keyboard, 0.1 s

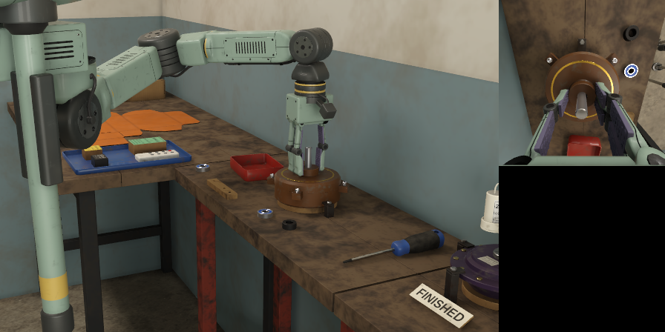R 124 393 1348, 0 100 0, -90 0 -43, 44. Base. Camera 1282, 0 28 96, 100 0 0

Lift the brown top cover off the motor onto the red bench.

> r2 x10
